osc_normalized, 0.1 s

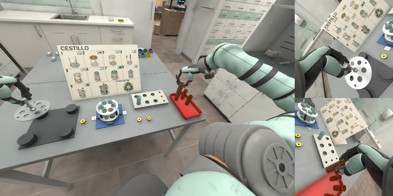R 348 -464 191, 0 1 -100, 99 17 1, 19, tips 14 23 105, 20 54 106, 6 55 105. L 571 118 203, 0 0 -100, -87 50 0, 10, tips 13 -26 104, 20 -49 105, 5 -50 105. Base. Camera 140 -53 496, 52 -47 -71, -60 -80 9

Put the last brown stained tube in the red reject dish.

[-0.032, -0.092, -0.082, 0.000, 0.000, 0.000, 0.89, 0.000, 0.000, 0.000, 0.000, 0.000, 0.000, 0.000, 0.000, 0.000, -0.001, -0.002, 0.000, 0.000, 0.000, 0.000, 1.00, 0.000, 0.000, 0.000, 0.000, 0.000, 0.000, 0.000, 0.000, 0.000, 0.000, 0.000, 0.000]
